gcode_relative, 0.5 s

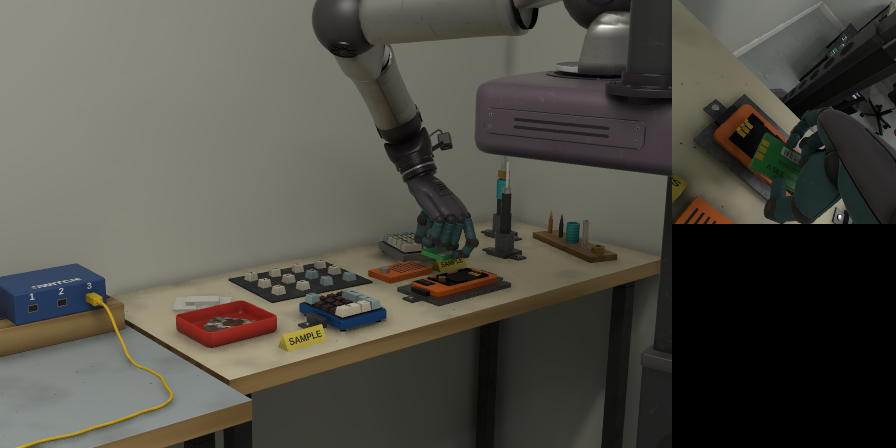R 435 -222 876, 12 0 -99, -99 5 -12, 24, tips 16 20 107, 17 73 108, 6 45 63, -10 43 56, -22 42 51. Base. Camera -442 1091 1311, 63 -74 -24, -76 -65 0

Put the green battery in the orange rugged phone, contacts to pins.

G91 G1 X-6.9 Y-9.7 Z-20.2 A0.0 B0.0 C-3.3 S9.4
